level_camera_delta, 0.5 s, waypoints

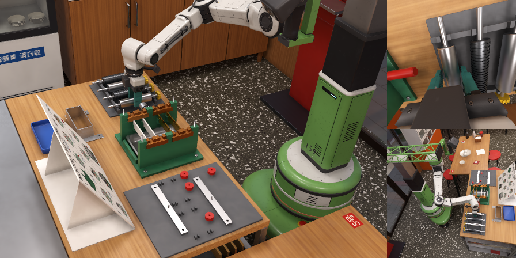R -163 1098 1583, 1 100 0, -48 1 88, 45. Base. Camera 1953, 4 61 79, 100 -6 0

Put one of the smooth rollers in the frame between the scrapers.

R500500500500500501460 B500500500
